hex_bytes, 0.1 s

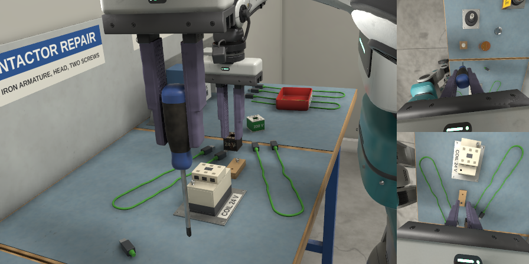R 47 378 856, -1 100 -1, -91 -1 42, 21. L -36 191 441, -1 100 0, -95 -1 31, 29. Base. Camera 478, -3 40 92, 100 7 0

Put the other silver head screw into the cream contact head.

7CF7F98F5800800800D67800800800800800800FFF800800800
